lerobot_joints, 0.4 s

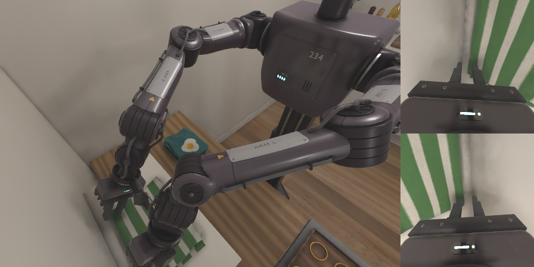R joints 97 9 -114 47 -50 -3 44, 782 -107 1187, 58 1 -81, 81 -1 58, 24. L joints 97 1 -118 41 -49 1 47, 784 59 1188, 58 -3 -81, -81 1 -58, 24. Torso joints 944. Base. Camera 712 203 1725, -42 -51 -75, -75 66 -3
{"right_j1.pos": 97.2, "right_j2.pos": 9.0, "right_j3.pos": -114.4, "right_j4.pos": 46.9, "right_j5.pos": -49.8, "right_j6.pos": -2.5, "right_j7.pos": 43.8, "right_grip.pos": 22, "left_j1.pos": 97.1, "left_j2.pos": 0.9, "left_j3.pos": -118.2, "left_j4.pos": 40.6, "left_j5.pos": -49.0, "left_j6.pos": 1.4, "left_j7.pos": 46.6, "left_grip.pos": 22, "t1.pos": 944.4, "forward.pos": 0.0, "left.pos": 0.0, "turn_left.pos": 0.0}

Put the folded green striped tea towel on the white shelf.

{"right_j1.pos": 101.4, "right_j2.pos": 12.4, "right_j3.pos": -114.4, "right_j4.pos": 54.9, "right_j5.pos": -51.1, "right_j6.pos": -4.3, "right_j7.pos": 47.2, "right_grip.pos": 22, "left_j1.pos": 102.4, "left_j2.pos": 4.6, "left_j3.pos": -119.2, "left_j4.pos": 50.3, "left_j5.pos": -49.7, "left_j6.pos": -0.4, "left_j7.pos": 51.2, "left_grip.pos": 22, "t1.pos": 944.0, "forward.pos": -0.1, "left.pos": 0.0, "turn_left.pos": 0.0}
